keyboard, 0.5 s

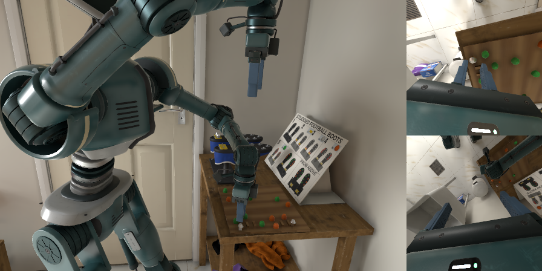R 128 96 656, 0 100 0, 28 0 96, 110. L 134 523 754, -1 100 -1, 32 1 95, 28. Base. Camera 583, 1 32 95, 100 -2 0

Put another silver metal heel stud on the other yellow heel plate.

L> f15 s4 q9
